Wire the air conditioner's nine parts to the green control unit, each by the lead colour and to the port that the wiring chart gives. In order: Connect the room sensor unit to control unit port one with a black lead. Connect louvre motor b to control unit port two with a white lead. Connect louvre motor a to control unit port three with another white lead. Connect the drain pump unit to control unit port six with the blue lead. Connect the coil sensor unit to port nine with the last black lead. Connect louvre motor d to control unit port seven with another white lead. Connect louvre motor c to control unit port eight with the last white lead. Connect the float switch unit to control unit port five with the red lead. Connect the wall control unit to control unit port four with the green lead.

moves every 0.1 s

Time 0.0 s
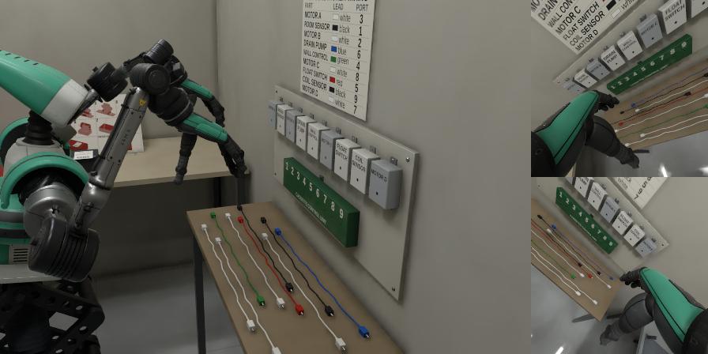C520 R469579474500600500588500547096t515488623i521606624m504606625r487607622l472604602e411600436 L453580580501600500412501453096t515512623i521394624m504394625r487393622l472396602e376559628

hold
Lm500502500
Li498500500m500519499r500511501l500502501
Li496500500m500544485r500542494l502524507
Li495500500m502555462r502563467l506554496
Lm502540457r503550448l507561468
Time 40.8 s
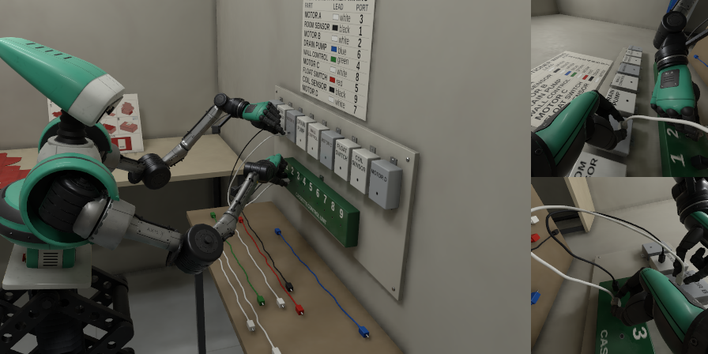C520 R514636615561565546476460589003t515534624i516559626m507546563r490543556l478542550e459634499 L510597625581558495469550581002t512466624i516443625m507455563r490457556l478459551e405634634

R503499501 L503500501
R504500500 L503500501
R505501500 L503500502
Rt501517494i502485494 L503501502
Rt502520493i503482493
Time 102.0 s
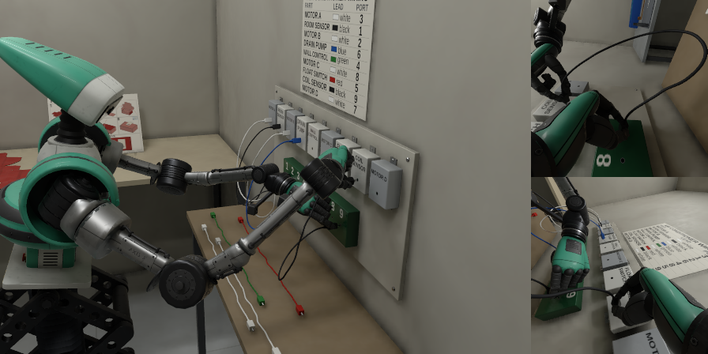C520 R545598515560560552478450584002t513535624i516559625m507545563r490543556l478542551e460629458 L540634535579562498480530593004t516467624i516442625m507455563r490457556l478458550e428627601

R503500501 L503500501
R503500501 L503500501
R503500501 L503500501500500499500
R504501501 L503501502
R504501501500499500500 Lt499489497i502512496
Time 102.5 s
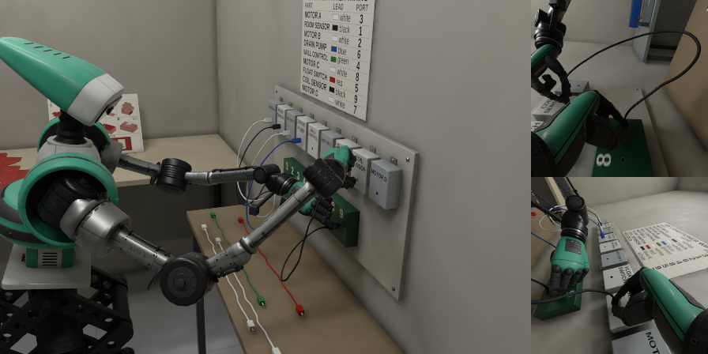C520 R546597515560560552477450584002t513535624i516558625m507545563r490543556l478542551e460629459 L541634535579561497480530593003t517467624i516442625m507455563r490457556l478458550e428626600

Lt499487496i502514495
Lt500485495i503516494
Lt500482494i503517493
Rt504524490i504476489 Lt500477492i504523490l500501501
R504501501500501501500t506532485i506468483 L503501502t502467485i506532483
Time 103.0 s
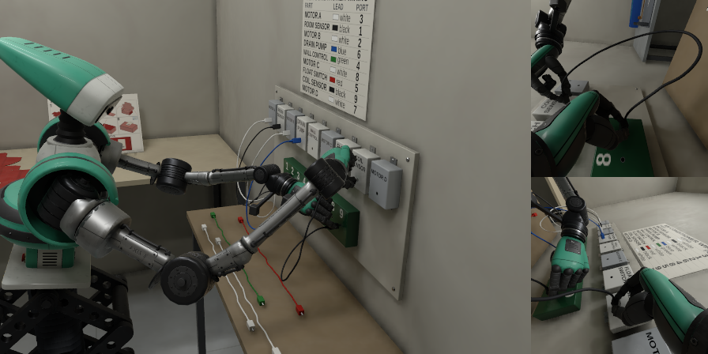C520 R546597515560560553477450583002t513535624i516558625m507545563r490543556l478542551e461628459 L541634535579561497480530593002t517466624i517443625m507455563r490457556l478458551e428627600

R505501501500501502500t506534484i506467482 L504501502t502466484i506533482
R506502501t506534483i506466481 L505501502i505533481
R507503501500499501500 L506502503i506533481
R508503501 L506503504
R508503501500499500500 L507503504500500499500
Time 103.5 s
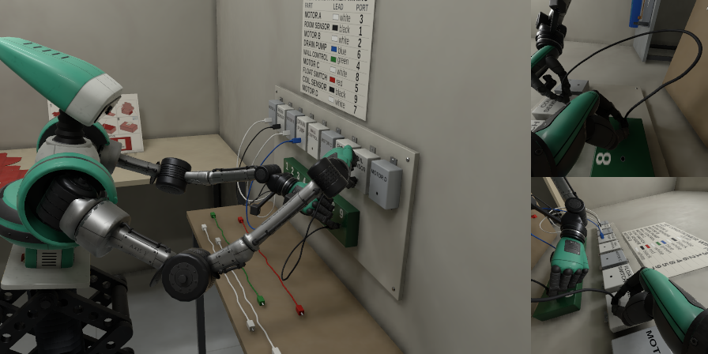C520 R547597515558561554477449583001t514536624i517558625m507545563r490543556l478542551e462627460 L541634536579561497480530593002t517466624i516443625m507455563r490457556l478459551e429626600

R509504501500499499500 L507503504
R509504501500498499500 L508503505501501499500
R509504501500498499500 L508504505501502499500
R510504502 L508504505
R510504503500501501500 L509503504500499500500
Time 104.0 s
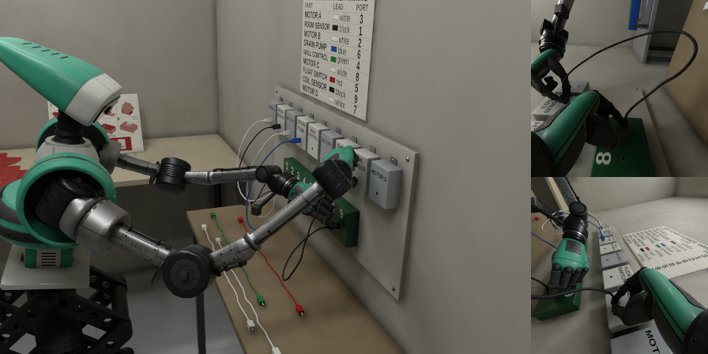C520 R547597515557560556473450582001t514536624i517558625m507545563r490543556l478542551e462625461 L542634536580560496483530594002t517466624i516443625m507455563r490457556l478459551e429626599

R510504504499503502500 L509503504500497501500
L509503504
R510505503
L509504505
hold
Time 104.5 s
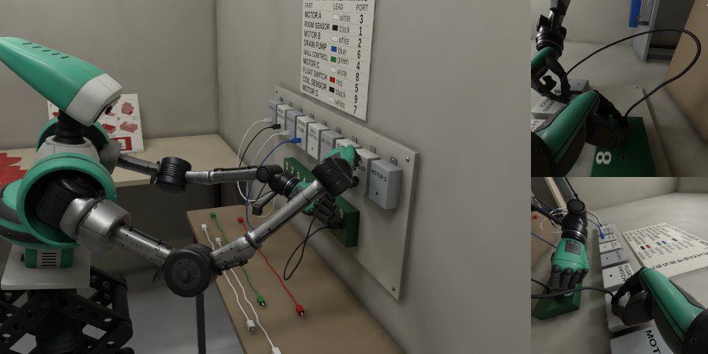C520 R548597516558561554475450583001t514536624i517558625m507545563r490543556l478542551e463625461 L543634536580560497481530594002t517466624i516443625m507455563r490457556l478459551e429625599

hold
R508505503500504500500 L507504504500497501500
R507505504500506500500t505531486i505468483 L507504503500495501500t499470486i506532483e502495502
R507505503500505500500t505529487i505469484 L507504503t499471487i506530484
Rt505528488i505471485 L507503504t499472488i505529485
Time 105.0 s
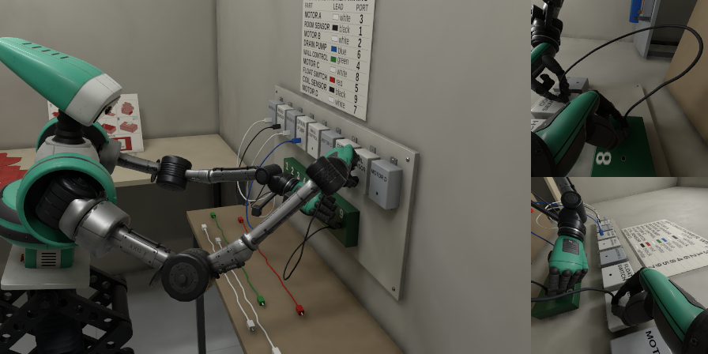C520 R548597516561561551480450584002t514535624i517558625m507545563r490543556l478542551e462627460 L543634536580561500477530593002t517466624i516443625m507455563r490457556l478459551e430624599

R507504502500502500500t505527488i505472486 L506502503499499501500t499473489i505528486
R505503503500503501500 L505502502499498501500t499474489e502495502
R504502502t505527489i505473487 L504502502500499501500i505527486e501495503
R503502501500501500500 L503501502i504527487
R502502500500499499500t505527489i505474488 L501501501500502500500t499475490
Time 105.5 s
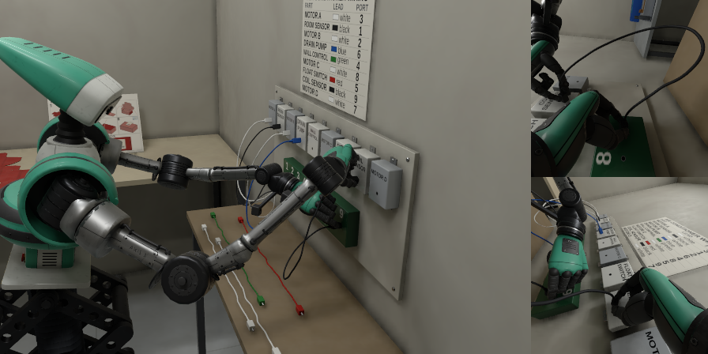C520 R548597516562561550481450585002t513534624i517558625m507545563r490543556l478542551e461628460 L543634536579562500476530592002t517466624i517443625m507455563r490457556l478459551e430623600

R500501500 L500500501500502500500i505526487
R499501500 L499500500500502500500
R498500500 L498499499
hold
Lt499477491i505524489
Lt499475490i505526488
Li505526487
